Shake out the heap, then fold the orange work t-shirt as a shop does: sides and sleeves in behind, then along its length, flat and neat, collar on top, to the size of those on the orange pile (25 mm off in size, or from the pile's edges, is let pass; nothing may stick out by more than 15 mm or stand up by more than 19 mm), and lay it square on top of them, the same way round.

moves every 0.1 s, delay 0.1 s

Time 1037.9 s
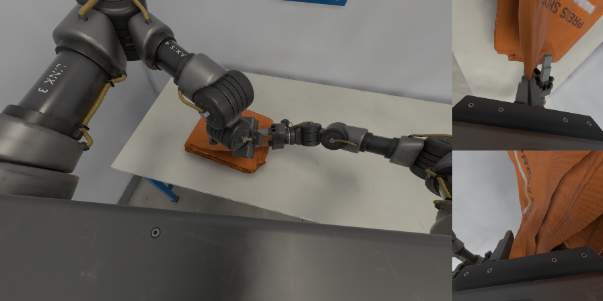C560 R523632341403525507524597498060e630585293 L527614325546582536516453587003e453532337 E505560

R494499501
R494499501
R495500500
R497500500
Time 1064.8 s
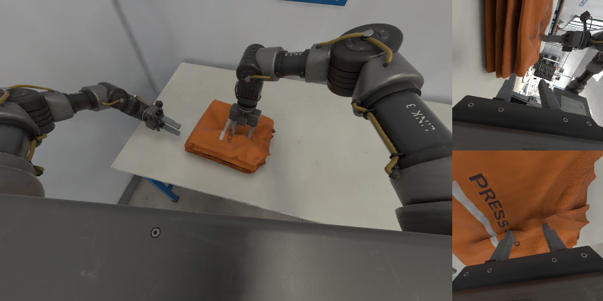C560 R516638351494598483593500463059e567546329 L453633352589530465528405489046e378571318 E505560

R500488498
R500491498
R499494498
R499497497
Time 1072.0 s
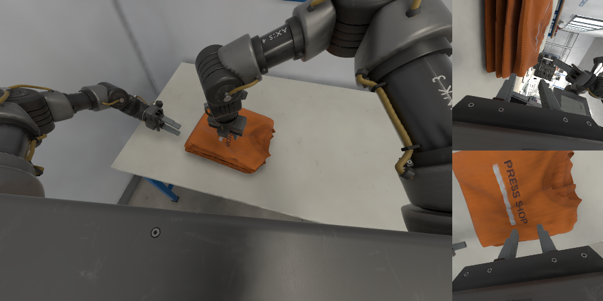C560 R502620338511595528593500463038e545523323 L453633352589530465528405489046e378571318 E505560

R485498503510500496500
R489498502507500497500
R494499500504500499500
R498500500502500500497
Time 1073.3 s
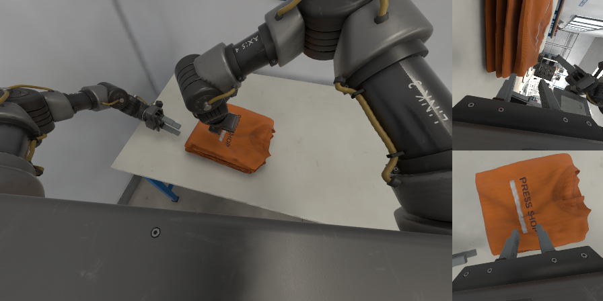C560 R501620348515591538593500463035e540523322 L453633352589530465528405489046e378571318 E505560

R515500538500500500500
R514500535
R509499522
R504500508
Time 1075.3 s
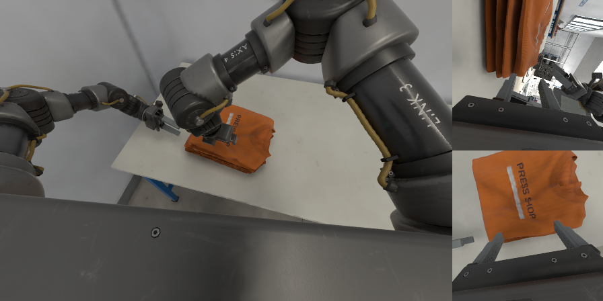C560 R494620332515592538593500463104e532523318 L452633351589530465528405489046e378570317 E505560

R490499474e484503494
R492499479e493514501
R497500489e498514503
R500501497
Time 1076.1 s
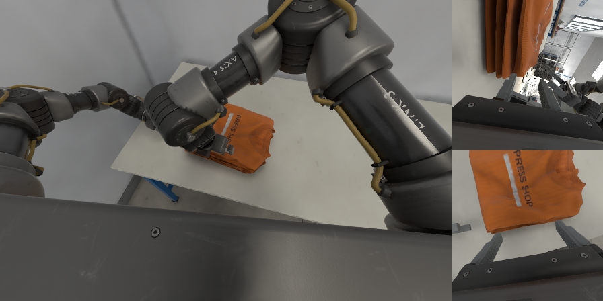C560 R491619324515591538593500463110e528527319 L453633352589530465528405489046e378571318 E505560

R503500506e502493499
R505500513e504486498
R509500522e507481497
R511500528e512485500
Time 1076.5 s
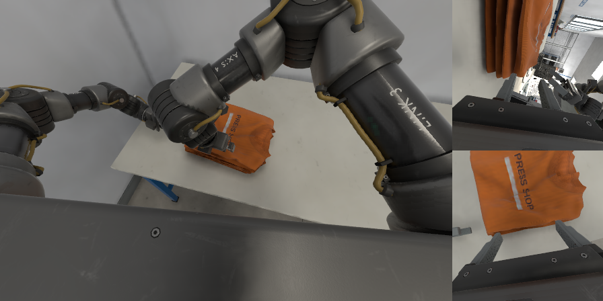C560 R493620329515591538593500463110e530522318 L453633352589530465528405489046e378571318 E505560

R514499536e518493505
R516499540e522499508
R517500542
R517500542
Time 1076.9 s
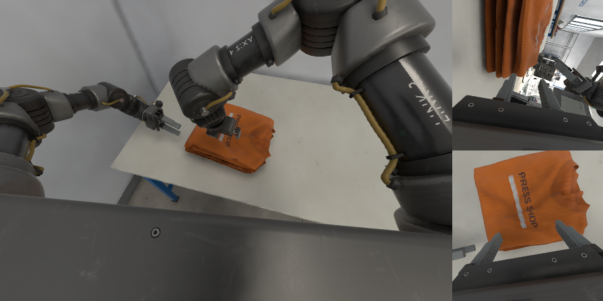C560 R499619345515592537593500463110e538521320 L453632352589530465528405489046e378570317 E505560

R516499542e522508509
R516500541
R517500541
R517500542
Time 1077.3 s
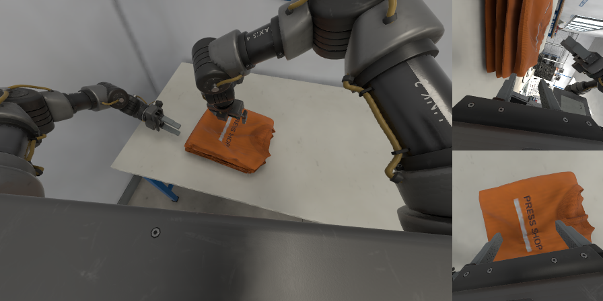C560 R506619362515592537593499463110e545524323 L453633352589530465528405489046e378570318 E505560

R517500542
R516500542501499500500
R516499542
R515499541
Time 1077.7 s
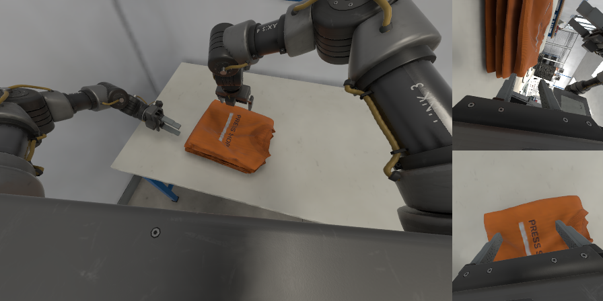C560 R513619380515591538593499464110e548528325 L453633352589530465528405489046e378570318 E505560

R514500537e501515503
R513500532e499516503
R510500525
R506499517
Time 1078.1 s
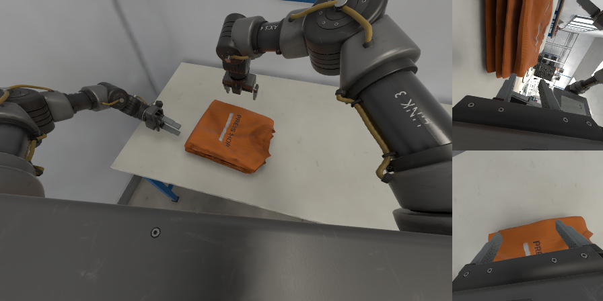C560 R518620393515591538593500464110e547534326 L453633352589530465528405489046e378571317 E505560

R503499508
hold
R500500500
hold
hold
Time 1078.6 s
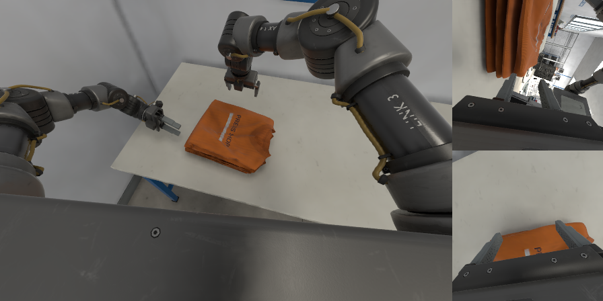C560 R519620395515591538593500464110e546535326 L453633352589530465528405489046e378571318 E505560

hold
R500499500 L500499500
Re501501499 Le496499499
Re501502499 Le495502498
Re501504499 Le494506497
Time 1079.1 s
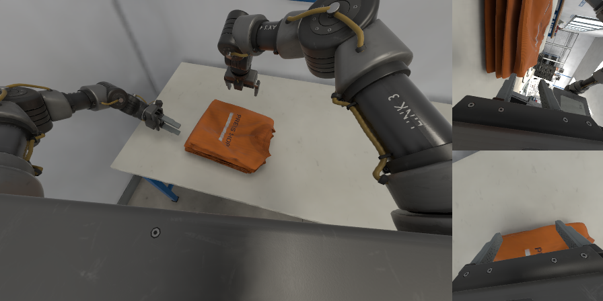C560 R519618396515591538593500464110e546533326 L453631352589530465528405489046e377569317 E505560

R500498500e501504498 Le494507497
Re501506498 Le493509496
Re501506497 Le493510496
Re500508497 Le493511496
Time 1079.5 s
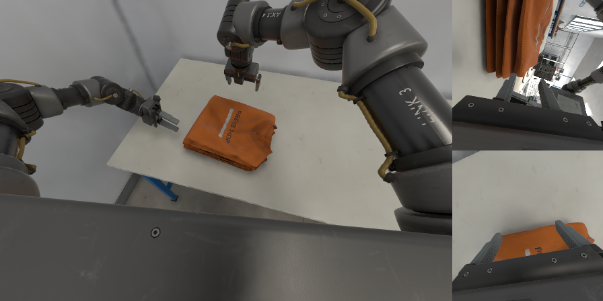C560 R519610395515591538593500464110e547528325 L453623352589530465528405489046e375565316 E505560

Re500508497 Le493512496
R500500500e500508497 Le494512496
Re499508496 Le494511497
Re499508497 Le495511497
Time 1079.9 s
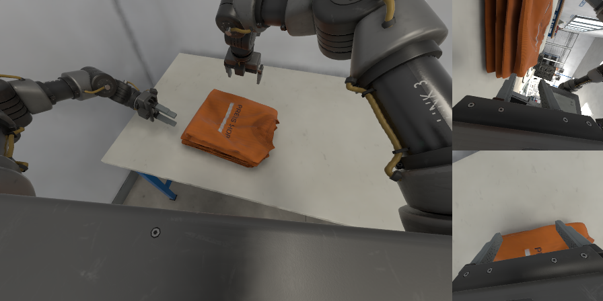C560 R519602396515591538593500464110e547523323 L453615352589530465528405489046e372561314 E505560

Re499508497 Le496511497
R500500500e499506497 Le497508498
Re499506498 Le497507498
hold
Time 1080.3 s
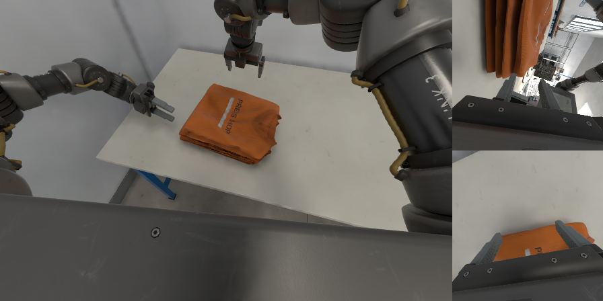C560 R519595396515591538593500464110e546520322 L453608352589530465528405489046e371559313 E505560

hold
hold
hold
L500501500
hold
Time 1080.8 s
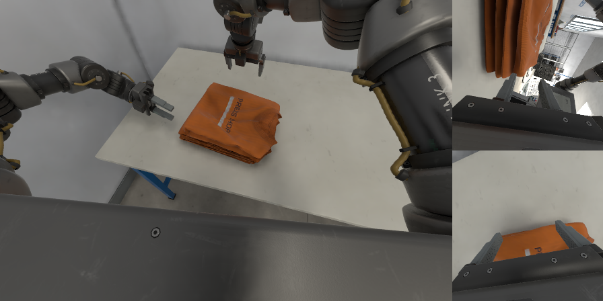C560 R519595396515591538593500464110e546520322 L453608352589530465528405489046e370559313 E505560

hold
R502500499 L501500500 B500500501
R503500499 L502500500 B500500503
R503500500500501500500 L503500500 B500500505
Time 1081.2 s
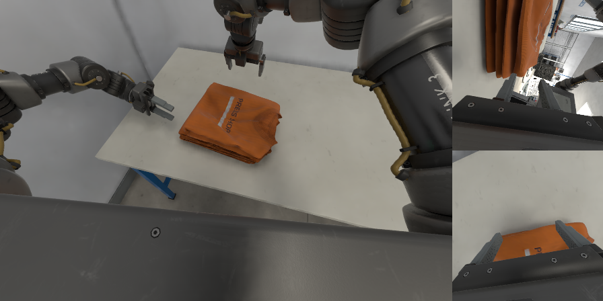C560 R519595395515591538593500464110e547519322 L453608352589530465528405489046e371559314 E505560

R504500500 L503500501500501500500 B500500508
R505500499500501500500 L504500501 B500500510
R508500499500501500500 L506500502500501500500 B500500513
R511500498500502500500 L509500502500502500500 B500500515
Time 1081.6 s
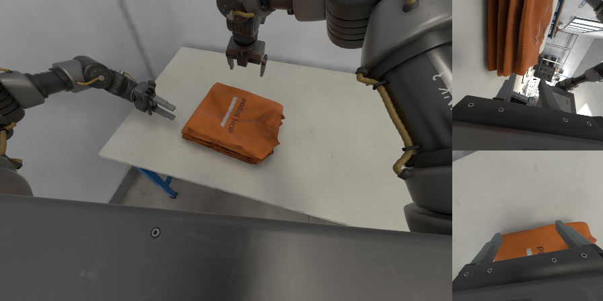C560 R521595395516591538593500463110e549519322 L455608352588530464528405489046e372559315 E505560

R514500498500502500500 L511500503500503500500 B500500517
R516500497500503500500 L512500504500503500500 B500500518
R519500497500503500500 L514500505500503500500 B500500520
R521500496500504500500 L516500505500503500500 B500500521
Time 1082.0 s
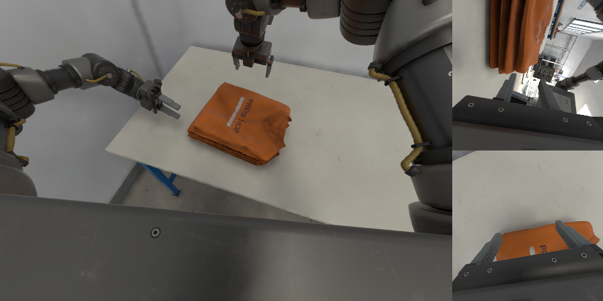C560 R528595394517591537591500459110e554518323 L459608354587530460527405488046e377558319 E505560

R523500496500504500500 L518500505501504500500 B500500523
R524500495500504500500 L519500504501504500500 B500500524
R525500495500504500500 L520499505500504500500 B500500524
R527499494500505500500 L521500505500504501500 B500500525
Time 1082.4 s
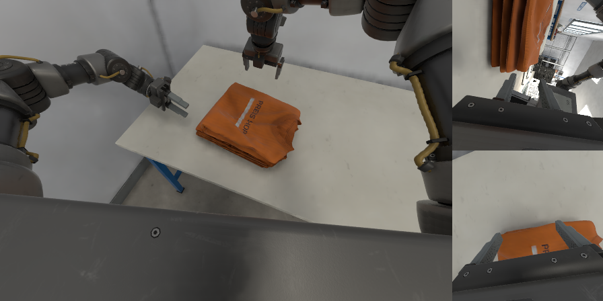C560 R538595392519591537589500454110e563516323 L467608356584530455527405486046e385558325 E505560

R528499493500505500500 L522500505500504501500 B500500525
R529500492500505500500 L522500504500505500500 B500500525
R528500492499504500500 L523500504500505500500 B500500525
R528500492499505500500e522494494 L523500504500505500500 B500500524
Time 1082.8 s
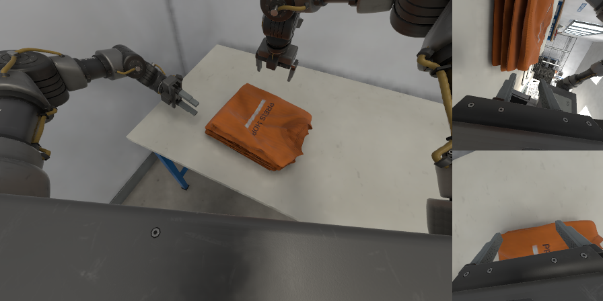C560 R549595389522591535585500448110e573515322 L476608358581531450526405484046e395557331 E505560

R527500491500505500500 L523499503500504500500 B500500523
R527500490500505500500 L522500502500504500500 B500500522
R526499490500504500500 L521500502500504500500 B500500521
R525500491500504500500 L521500502500505500500 B500500519
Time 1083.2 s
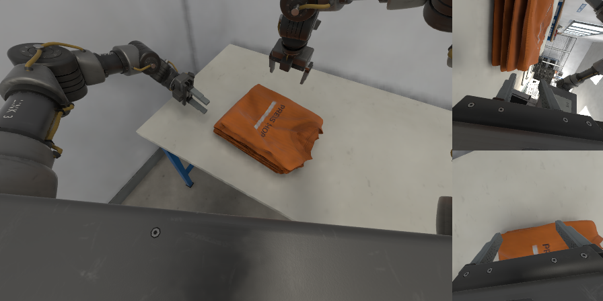C560 R560594386524591534582500442110e583512320 L485608359578530445525405483046e406556335 E505560

R523500491500504500500 L520500502500504500500 B500500517
R522500491500504500500 L519500501500504500500 B500500516
R520500491500504500500 L517500500500503500500 B500500514
R517500492499503500500 L515499500501503500500 B500500511
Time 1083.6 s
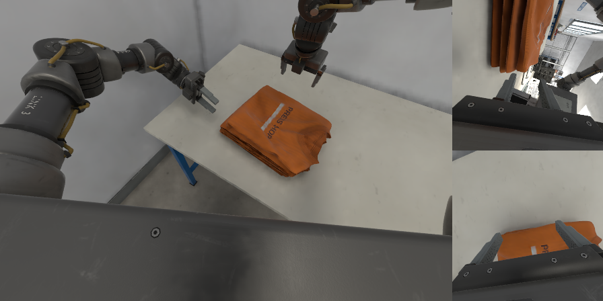C560 R569595382525591532578500438110e590512318 L493608360574530440524405481046e415556338 E505560

R515500493499503500500 L513500501500503500500 B500500509
R513500494500502500500 L512500500 B500500507
R511500495500502500500 L509500500500502500500
R508500496 L506500500
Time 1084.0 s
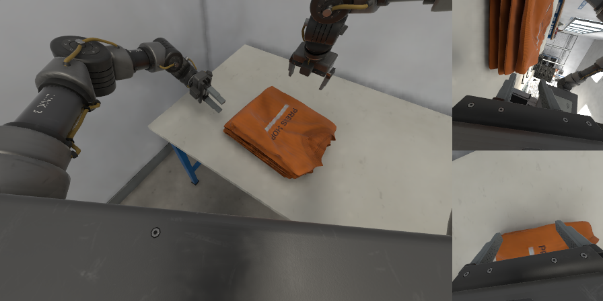C560 R575595379526591531576500435110e595512316 L498608360572530438523405480046e421556339 E505560

R506499496500501500500 L506500500
R505500497500501500500 L505500500500501500500
hold
R502500499 L501500500
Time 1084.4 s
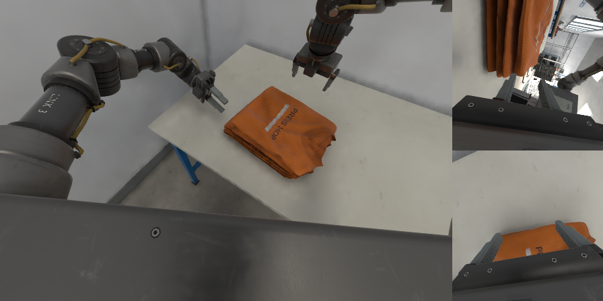C560 R577595378527591531575500434110e597512315 L499608360571530437523405480046e424556339 E505560

hold
hold
hold
E497499
E479493
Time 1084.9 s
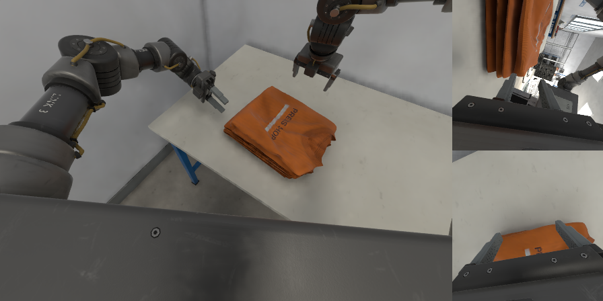C560 R577595378527591531575500434110e597512315 L499608360571530437523405480046e424556339 E505560

E451483
E424474
E414470
E428475
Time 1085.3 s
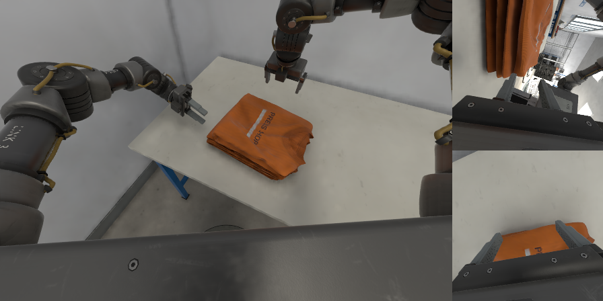C555 R539596391518591536589500455110e574513335 L469609355584530456527405486046e401557316 E491555

hold
hold
hold
hold
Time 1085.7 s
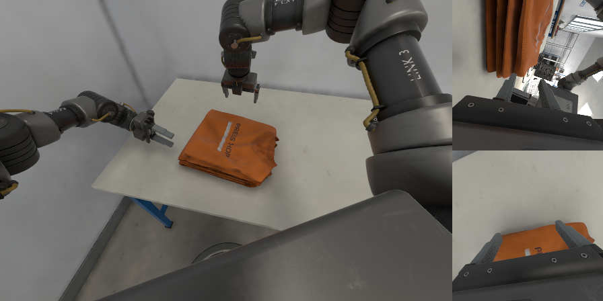C552 R515597395513591539595500469110e558514344 L451610348590530469529405490046e389558299 E482552

hold
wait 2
R501501502498500501500
R502503505496500502500
R503506508492500503500
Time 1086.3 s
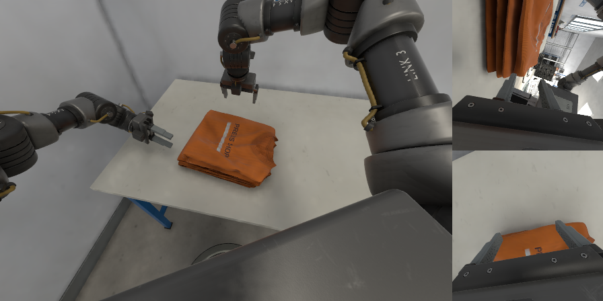C552 R515597396512593536595500469110e559515345 L451610348590530470529405490046e389558299 E482552

R503509509490500503500
R503512510487500504500
R503515510486500504500
R503516509485501505500
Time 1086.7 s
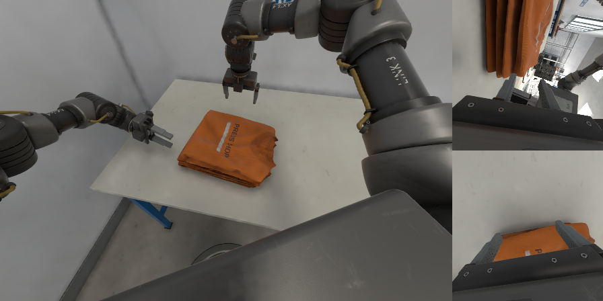C552 R516602400507598520595500469110e556520347 L451610348590531470529405490046e389558299 E482552

R502517507485501505500
R502518505485500505500
R501519503486500505500
R500519501490500504500
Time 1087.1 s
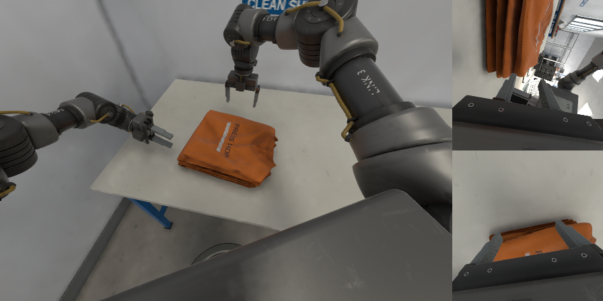C552 R517609402500600498595500468110e547529349 L451610348590531470529405490046e389558299 E482552

R499520499493500503500
R500522499
R500524499
R500523498
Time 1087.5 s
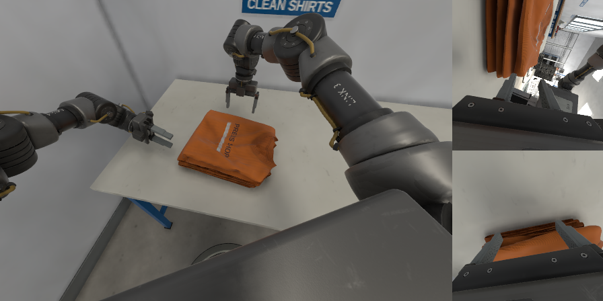C552 R517618402497600492595500468110e543537350 L451610348590531470529405490046e389558299 E482552

R499521498
R499517498
R499512498
R500506498
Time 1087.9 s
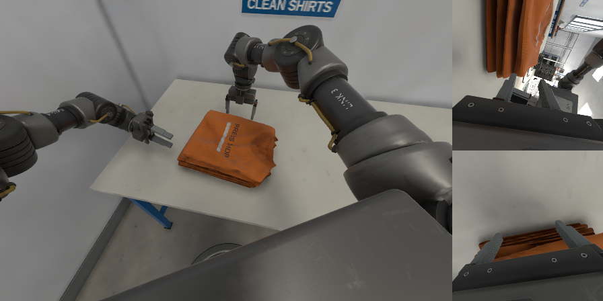C552 R517626401497600492595500468110e544541350 L451610348590530470529405490046e389558299 E482552

hold
hold
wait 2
R500500499
R499500497
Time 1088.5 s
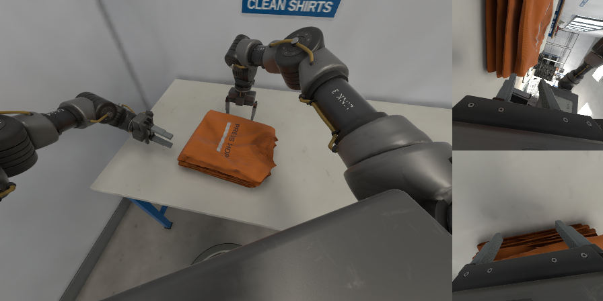C552 R517626400497600492595500468110e545541350 L451610348590530470529405490046e389558299 E482552

R498499496
R498499495
R498499494
R498499494
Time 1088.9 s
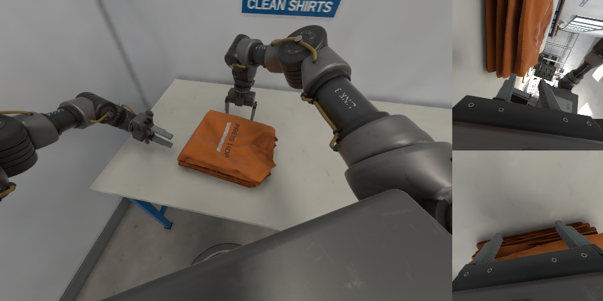C552 R516626399497600492595500468110e547540351 L451610348590530470529405490046e389558299 E482552

R498499494
R498500494
R498500494
R498499494499501500500
